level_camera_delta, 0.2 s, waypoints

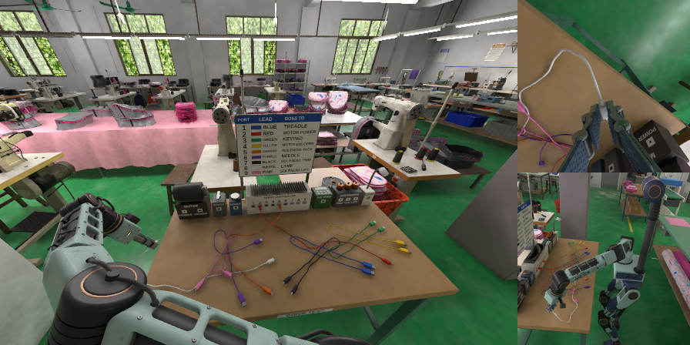R -424 597 424, 18 94 29, -86 0 51, 13. Base. Head -6 32. Camera 722, 0 53 85, 100 0 0

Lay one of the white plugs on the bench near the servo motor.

R510551578500461501487 B500501500 E502495
